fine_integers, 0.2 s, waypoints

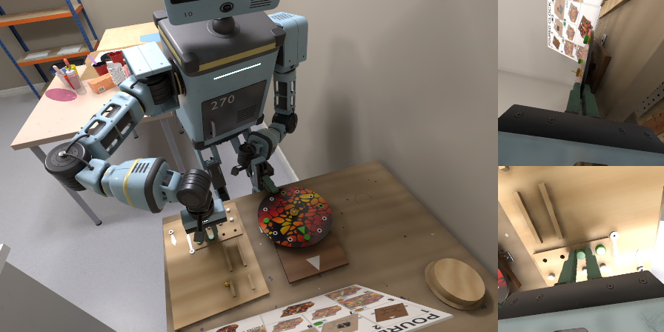R 445 -294 31, 0 0 -100, -22 -98 0, 17. L 413 -47 34, 100 -8 0, 0 -1 -100, 6. Base. Camera 873 -361 685, -65 33 -69, 51 85 -8
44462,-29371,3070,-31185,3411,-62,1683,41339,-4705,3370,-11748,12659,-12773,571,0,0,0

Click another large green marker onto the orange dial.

44457,-29371,3169,-31191,3408,-65,758,41333,-4705,3276,-11829,12671,-12786,0,-10,-2,0
